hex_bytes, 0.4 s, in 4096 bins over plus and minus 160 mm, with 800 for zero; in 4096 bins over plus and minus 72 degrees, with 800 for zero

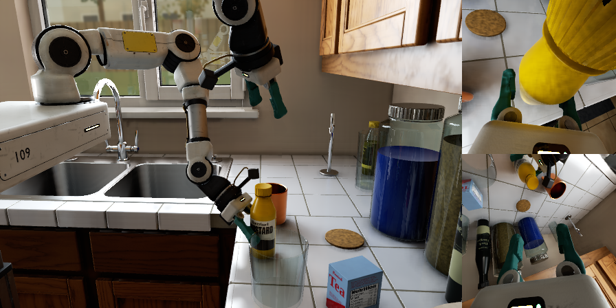R 64 74 609, 29 85 45, -57 -23 79, 54. L 63 359 662, 71 57 -41, -50 -1 -86, 72. Camera 415, 0 27 96, 100 2 0

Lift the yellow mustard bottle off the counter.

7FF8008008008008004008007FF8007FD7FF7FF8E3
